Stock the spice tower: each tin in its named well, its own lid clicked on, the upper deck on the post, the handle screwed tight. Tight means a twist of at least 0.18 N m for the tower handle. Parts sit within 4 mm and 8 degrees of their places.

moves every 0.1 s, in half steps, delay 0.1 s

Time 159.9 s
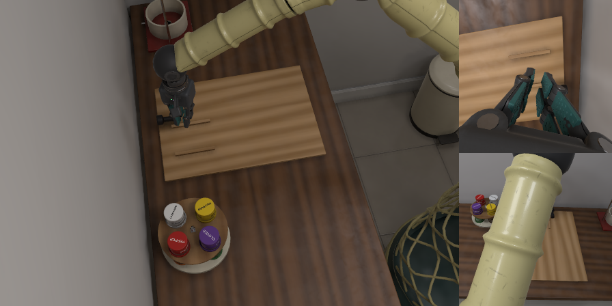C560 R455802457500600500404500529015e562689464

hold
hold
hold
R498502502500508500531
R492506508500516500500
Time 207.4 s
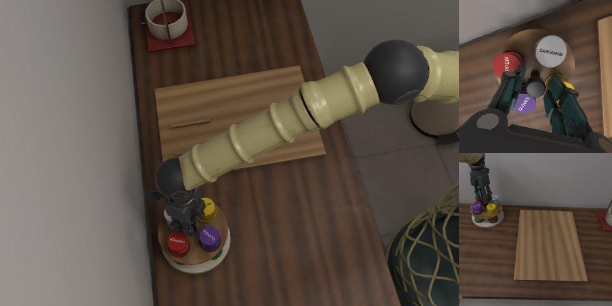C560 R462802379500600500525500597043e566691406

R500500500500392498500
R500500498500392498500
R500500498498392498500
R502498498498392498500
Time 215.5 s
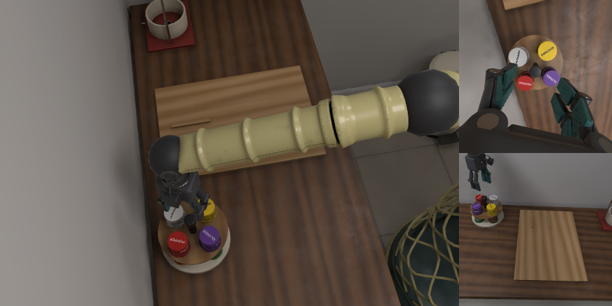C560 R462780379500600501594500467070e578692384

done
